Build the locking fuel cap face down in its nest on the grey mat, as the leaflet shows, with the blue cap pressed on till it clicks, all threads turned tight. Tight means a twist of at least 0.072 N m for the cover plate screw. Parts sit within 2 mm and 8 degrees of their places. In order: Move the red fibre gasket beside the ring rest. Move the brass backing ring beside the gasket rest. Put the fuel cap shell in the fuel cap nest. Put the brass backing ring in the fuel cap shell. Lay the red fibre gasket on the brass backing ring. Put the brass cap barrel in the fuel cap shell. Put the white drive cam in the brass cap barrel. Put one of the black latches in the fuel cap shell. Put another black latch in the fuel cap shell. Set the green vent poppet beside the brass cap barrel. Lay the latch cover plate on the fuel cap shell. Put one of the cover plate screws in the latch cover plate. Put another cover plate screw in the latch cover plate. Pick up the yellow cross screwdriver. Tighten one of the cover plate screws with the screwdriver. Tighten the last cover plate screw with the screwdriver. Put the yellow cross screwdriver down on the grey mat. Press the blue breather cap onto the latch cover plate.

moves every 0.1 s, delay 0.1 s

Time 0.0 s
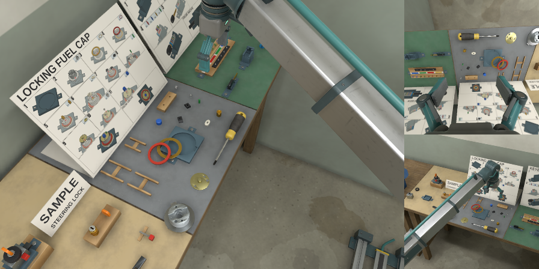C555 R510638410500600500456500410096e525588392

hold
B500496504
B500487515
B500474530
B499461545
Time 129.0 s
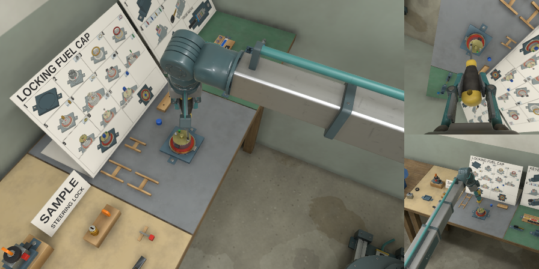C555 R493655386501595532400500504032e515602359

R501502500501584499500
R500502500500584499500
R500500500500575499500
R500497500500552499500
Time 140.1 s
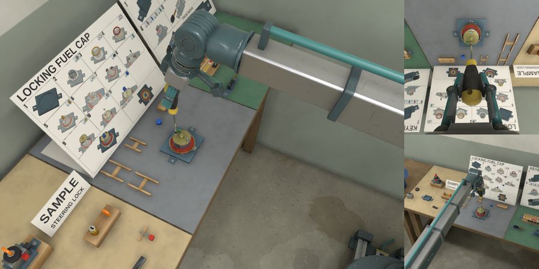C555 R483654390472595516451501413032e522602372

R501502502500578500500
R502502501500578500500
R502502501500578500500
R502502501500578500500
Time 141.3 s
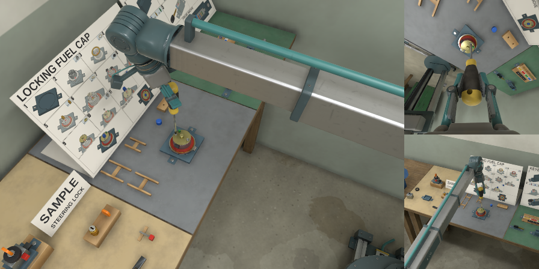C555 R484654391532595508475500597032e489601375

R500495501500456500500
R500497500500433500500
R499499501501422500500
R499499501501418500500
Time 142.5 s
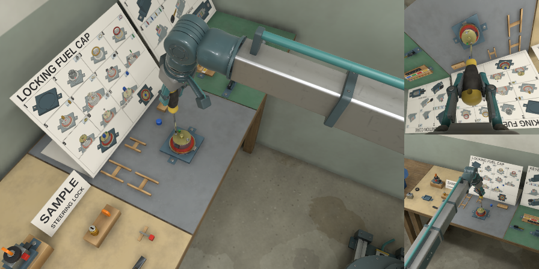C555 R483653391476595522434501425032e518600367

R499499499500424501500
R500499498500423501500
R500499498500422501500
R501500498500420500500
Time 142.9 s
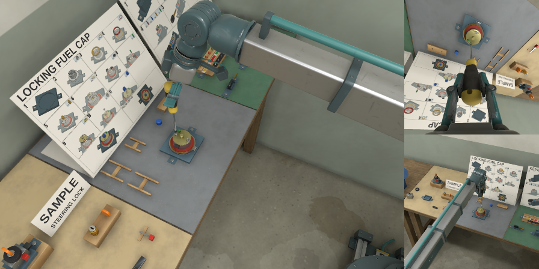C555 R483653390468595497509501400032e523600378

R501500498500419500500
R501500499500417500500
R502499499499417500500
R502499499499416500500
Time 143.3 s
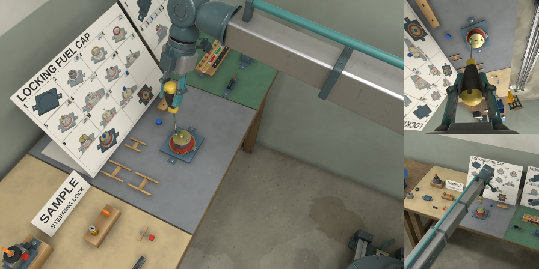C555 R483653390481595474582501443032e517600390

R502499500499416500500
R502499500499425500500
R501499501499449500500
R501499501499472500500
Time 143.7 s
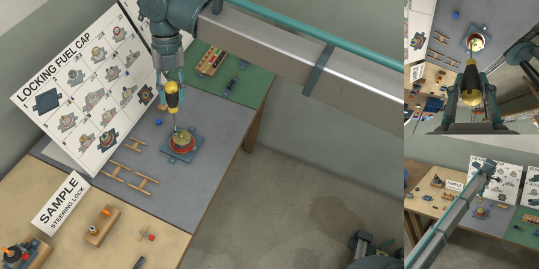C555 R484652390508595468597500524032e503600395

R501500500500489500500
R500500500
hold
hold
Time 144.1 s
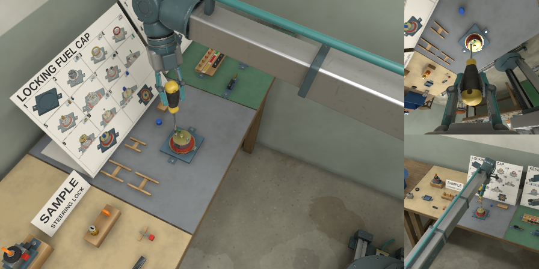C555 R484652390513594470592500539032e499600395

R500503500
R500506499500504500500
R500507499500525500500
R499505499500549500500
R498502500500569501500
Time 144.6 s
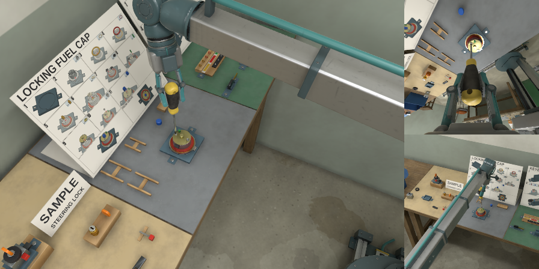C555 R484654390511595469594500534032e499601395

R498502501500579500500
R497502501500583500500
R497502502500584500500
R498502502500583500500
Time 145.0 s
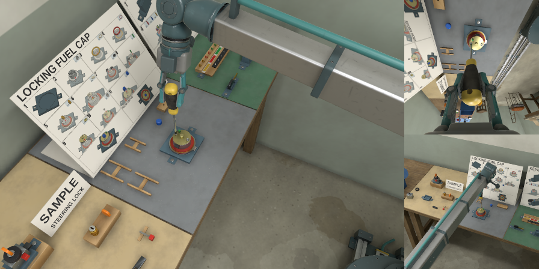C555 R483654389486595470591500459032e512601393

R499502503500582500500
R499502503500580500500
R500502503500579500500
R500502503500577500500
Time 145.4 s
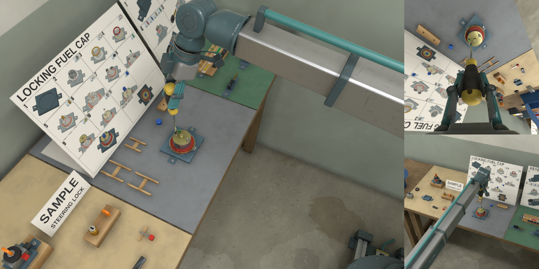C555 R483654390469595492527500404032e522602382

R500502503500577500500
R501502503500577500500
R501502502500577500500
R502502502501577500500
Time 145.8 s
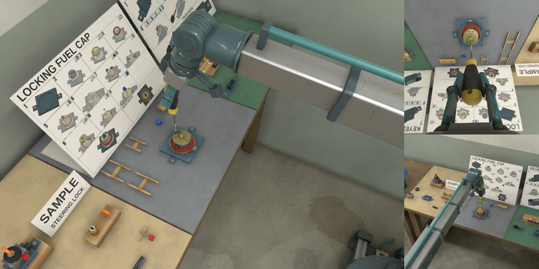C555 R483654391473595517448500415032e521602370

R502502501501579500500
R502502501500582500500
R503502501500584500500
R503502500500585500500
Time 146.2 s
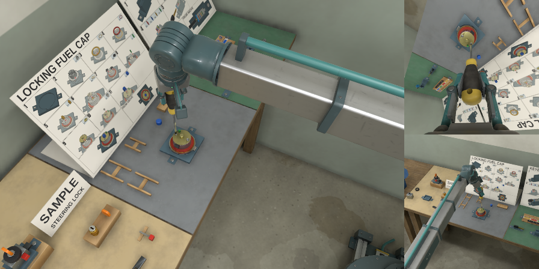C555 R483654391494595532402500481032e510602363

R502502499501584500500
R502502498501584500500
R502502498500584500500
R501501499500576500500
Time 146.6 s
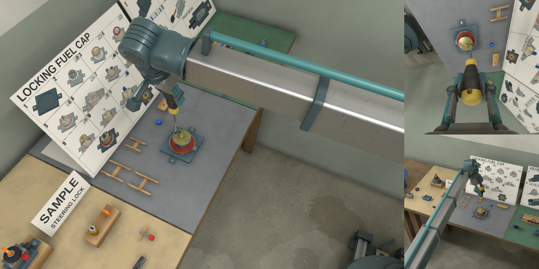C555 R484654391521595525424500565032e495602368

R500497499500553499500
R500495500500520499500
R500494500500479500500
R500495501500448500500
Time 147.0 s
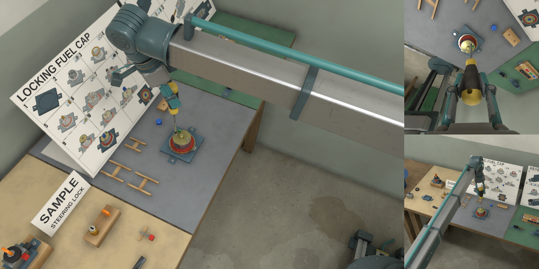C555 R484654391532594507478501598032e489601377

R499498501500428500500
R498499502501420500500
R498499502501418500500
R498499501501417500500
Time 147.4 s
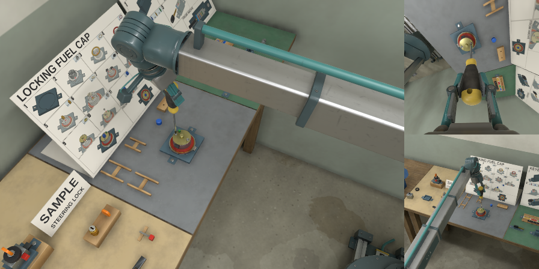C555 R484653391522595524425501566032e495600368

R498499500501416500500
R498500500501417500500
R498499499501419500500
R498499498501421500500
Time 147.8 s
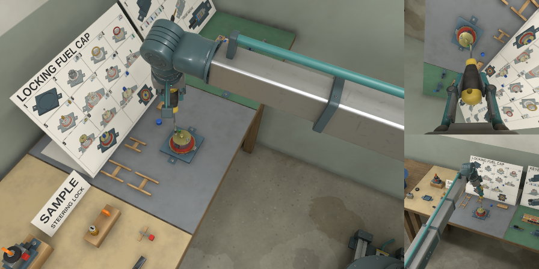C555 R483653391495595532401500483032e509600364

R498499498501423500500
R499499498500423501500
R499499498500424501500
R500499498500424501500
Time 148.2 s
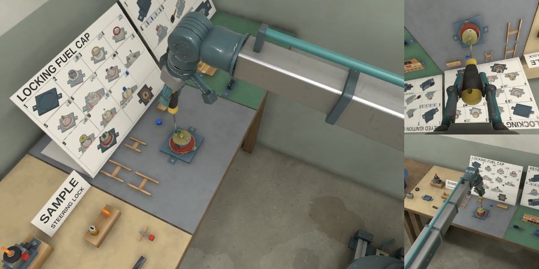C555 R483653391473595518447501415032e521600370

R500500498500423501500
R500500498500422500500
R501500499500420501500
R501499498500418501500
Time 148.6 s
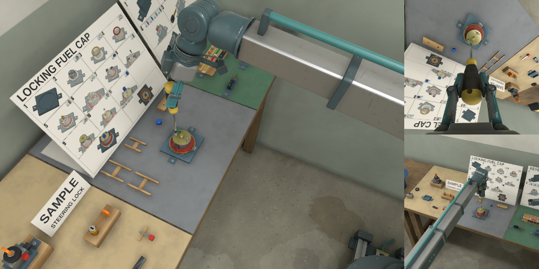C555 R483653390469595492525500403032e522600382

R502499499500417501500
R502499499500416500500
R502500499500416500500
R503500500499416500500
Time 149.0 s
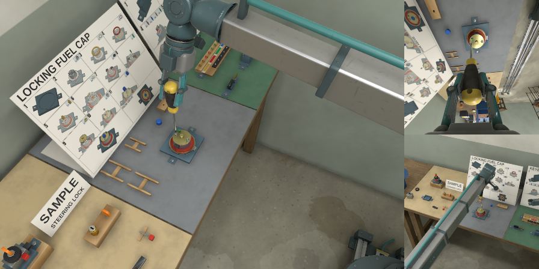C555 R483653390486595471591501458032e513600393

R502499500499432500500
R502499500499456499500
R501499500
hold
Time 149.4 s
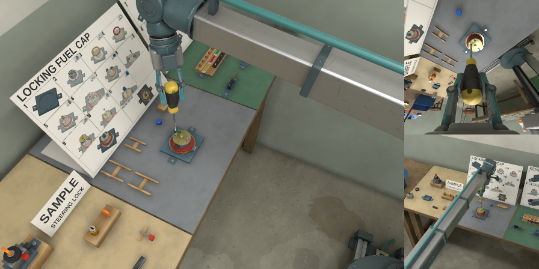C555 R484653390510594469595501533032e500600395

hold
hold
R500501500
R500504500
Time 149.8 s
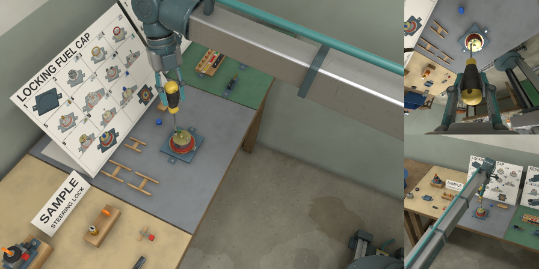C555 R484652390513594469592500539032e498600395

R500506500501504501500
R499506499501525501500
R498504499501549500500
R498502500500569500500
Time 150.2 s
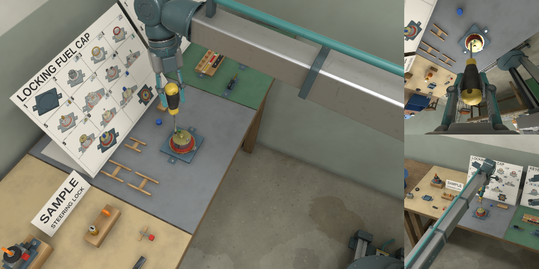C555 R484654389509595469596500528032e500601395

R497502501500578500500
R497502502500582500500
R497502502500583500500
R498502502500583500500
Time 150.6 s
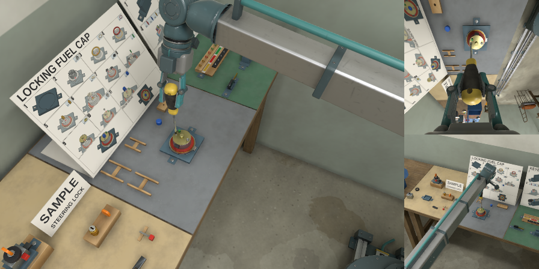C555 R483654389484595472586500450032e512602393

R498502503500582500500
R499502503500581500500
R499502504500579500500
R500502504500578500500
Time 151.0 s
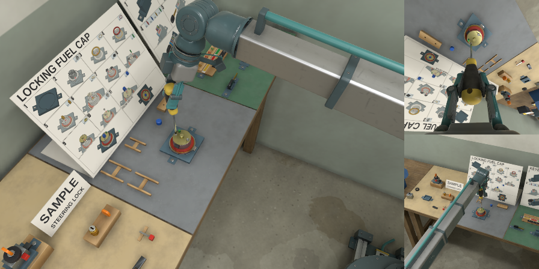C555 R483654390468595495517500401032e522602382

R501502503500577500500
R501502503500576500500
R502502503500576500500
R502502502500577500500
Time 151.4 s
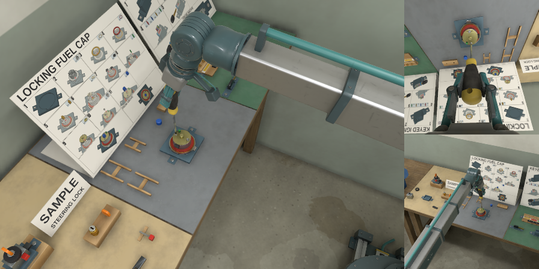C555 R483654391474595520440500420032e521602370

R503502502500580500500
R503502501500582500500
R503502500500584500500
R503502500500584500500
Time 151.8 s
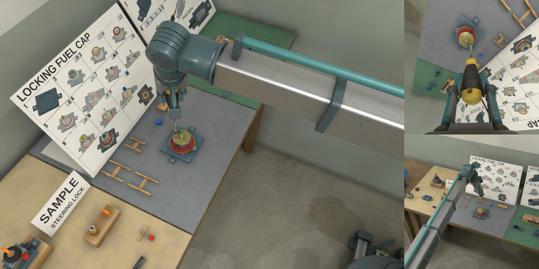C555 R484654391498595532400500492032e510602364

R503502499501584499500
R502502498500584499500
R502502498500585499500
R502501498500575499500
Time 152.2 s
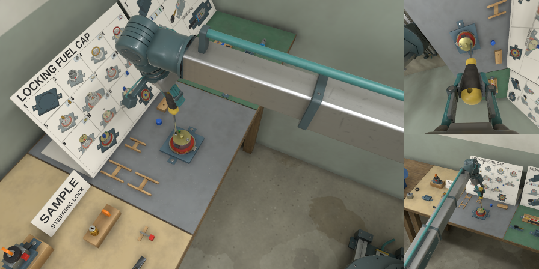C555 R484654391523595522432500573032e496601368

R501497498500552499500
R500495499500519499500
R500494500500480500500
R500496501500448500500
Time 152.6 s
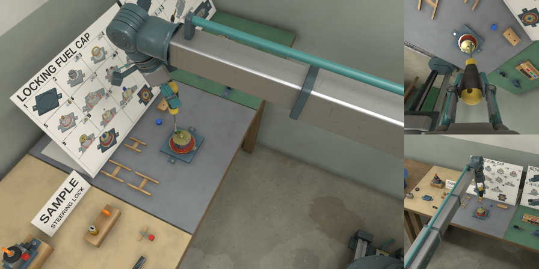C555 R485653391532595507476501597032e490601377

R499498502501429500500
R498499502501420500500
R497499502501418500500
R497499501501417500500
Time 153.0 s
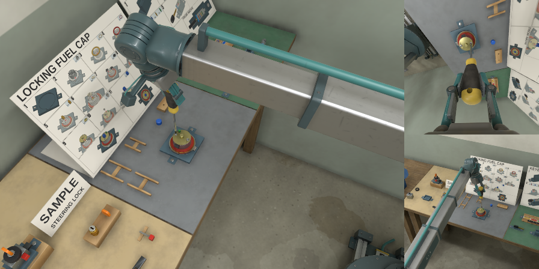C555 R484653391519595526418500557032e495600368

R497499500501416500500
R497499500501417500500
R497499499501419500500
R498499499501421500500
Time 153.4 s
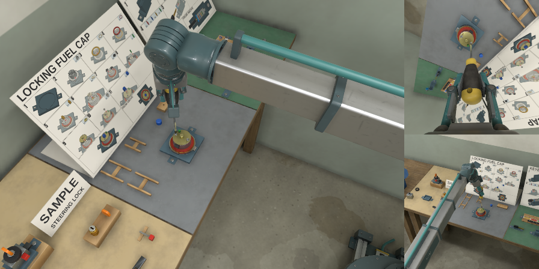C555 R483653391491595531404500472032e509600364

R498499499500423500500
R499499498500423500500
R499499497500424501500
R499500497500424501500
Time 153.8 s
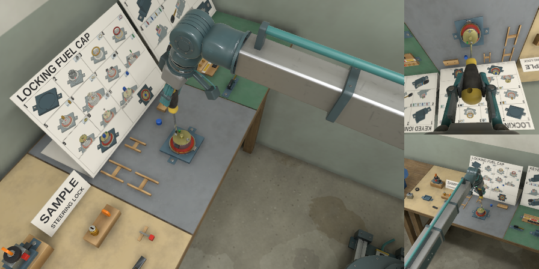C555 R483653391472595514456500410032e520600370

R500500497500423501500
R500500497500422501500
R501499498500420501500
R502499497500418500500
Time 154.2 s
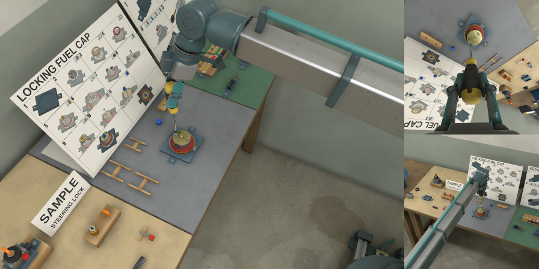C555 R483653390470595489536500407032e522601382

R503499498500417500500
R503500499500416500500
R503500499499416500500
R503500500499416500500
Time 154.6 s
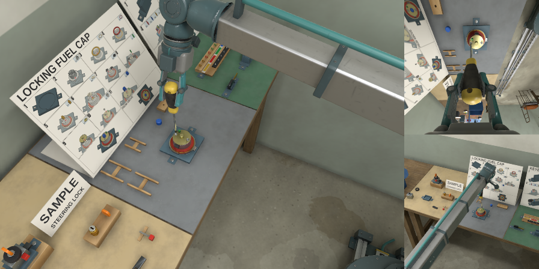C555 R484653389490595470595500468032e513600393

R502499500499432500500
R501499500499456500500
R501499500
hold
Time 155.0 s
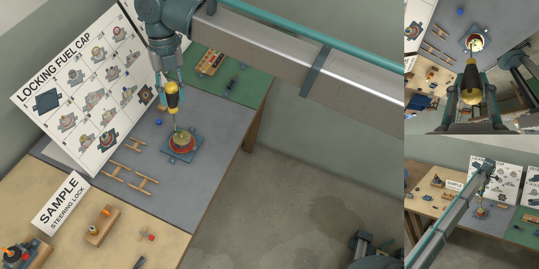C555 R484653389511595469594500535032e500600394

hold
R500500500500499500500
hold
hold
hold
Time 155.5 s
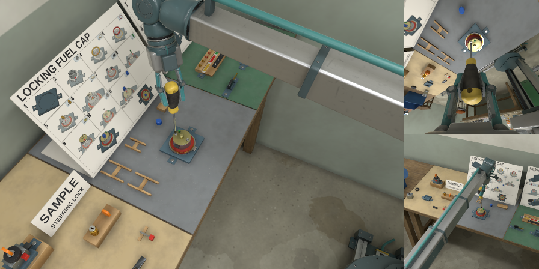C555 R484653389513594470592500539032e499600394

R500503500
R500506500501504500500
R499507500501525500500
R498504499501549500500
R497502500500569500500
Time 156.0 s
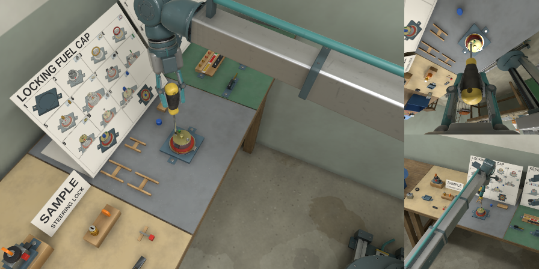C555 R484654389509595469596500528032e500601394

R497502501500579500500
R496502502500583500500
R497502502500584500500
R497502503500583500500
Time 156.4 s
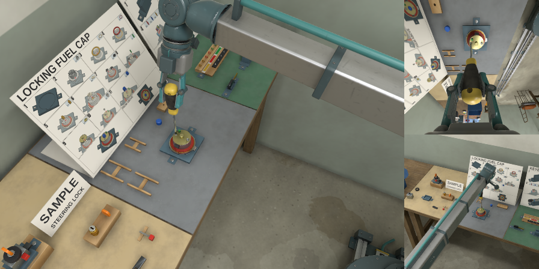C555 R483654389484595472586500449032e512601393

R498502503500582500500
R499502504500580500500
R500502504500579500500
R500502504500577500500
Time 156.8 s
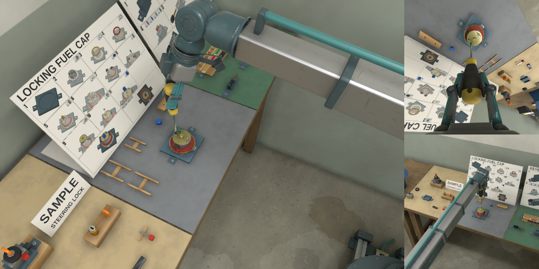C555 R482654390469595495517500401032e521602382

R501502504500577500500
R501502504500577500500
R502502503501577500500
R503502503501577500500
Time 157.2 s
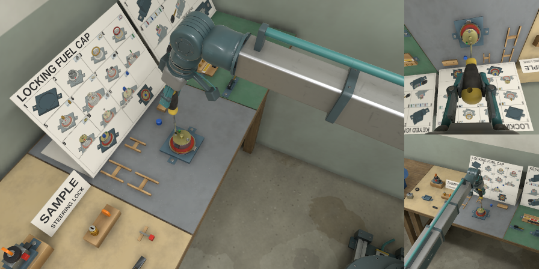C555 R483654391475595519440500420032e520602371

R503502502501579500500
R504502502500582500500
R504502501500584500500
R504502500500585500500
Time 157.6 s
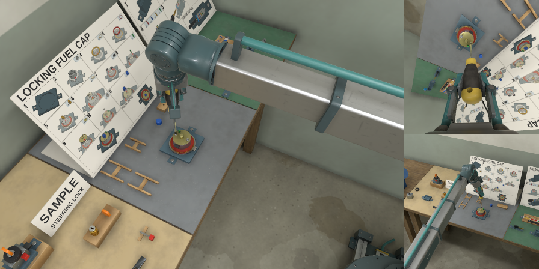C555 R484654392498595532400500492032e510602364

R503502499501584500500
R503502498501584499500
R502502497500584499500
R502501497500575499500
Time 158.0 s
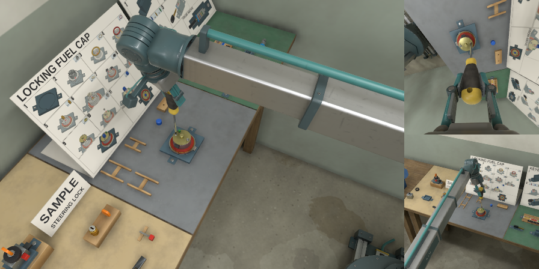C555 R485654391523595522432500573032e496602368

R501497498500552499500
R501495499500520500500
R500494501500480500500
R499496502500448500500
